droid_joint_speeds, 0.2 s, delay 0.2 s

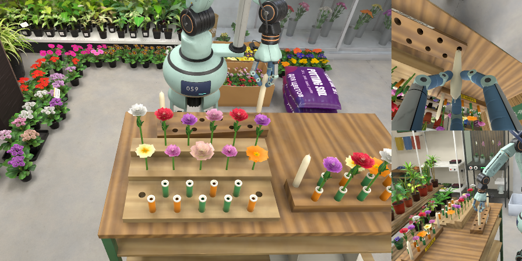R joints -38 6 120 -13 40 -42, 350 245 211, 19 4 -98, 2 100 5, 15, tips 0 -17 146, 14 8 146, -12 7 145. Torso joints 305. Base. Camera 1262 -60 820, -73 4 -69, 3 100 3

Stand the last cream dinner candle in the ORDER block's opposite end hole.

[-0.01, 0.16, -0.03, 0.03, -0.02, 0.00, 1.00, 0.000, 0.000, 0.000, 0.000, 0.000, 0.000, -0.002, 0.004, 0.006, 0.000, 0.000, 0.000, 0.00]
